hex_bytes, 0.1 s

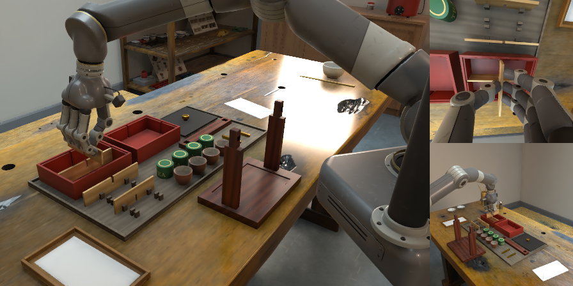R -295 457 846, -12 99 -4, -55 -10 -83, 0, tips 0 -12 175, 30 10 177, 0 10 177, -30 10 177. Base. Camera 567, 2 47 88, 100 -4 0

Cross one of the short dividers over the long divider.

8017FC809800800800FFF8007F580D8008008008008008008007F47FA800800800
